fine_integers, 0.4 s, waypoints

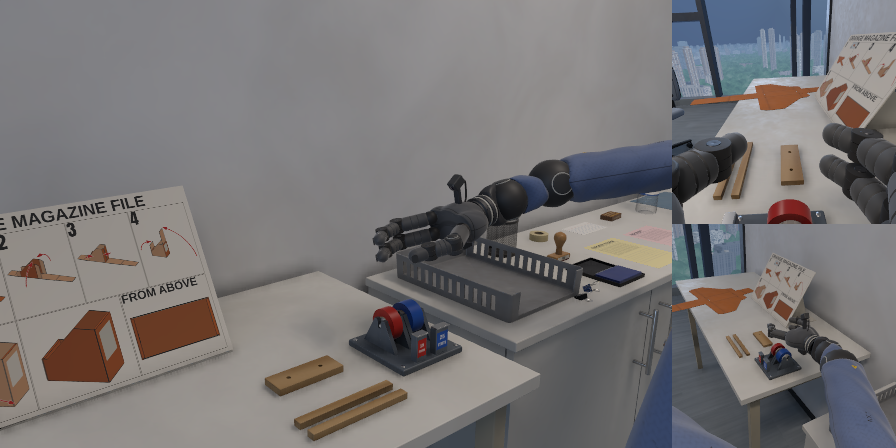R 637 -44 175, 6 98 -17, 99 -7 -11, 64, tips 0 -44 177, 15 43 178, -15 43 178. Camera -73 678 513, 74 -61 -28, -64 -77 -1
63689,-4404,17463,-14297,-12129,-10898,6411,0,-4368,17669,1517,4257,17783,-1517,4329,17833

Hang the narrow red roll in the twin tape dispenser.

done
